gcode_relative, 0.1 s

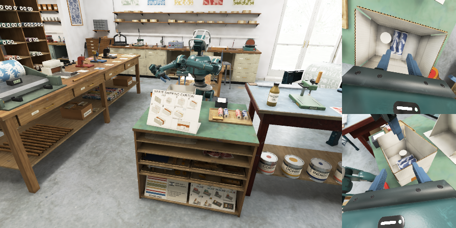R 513 -128 239, -1 87 -50, 100 0 -1, 70. L 526 47 235, 22 8 -97, 33 -94 0, 43. Base. Camera 2136 871 786, -78 -45 -44, -51 86 1

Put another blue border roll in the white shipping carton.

T2 G91 G1 X-1.6 Y23.0 Z0.2
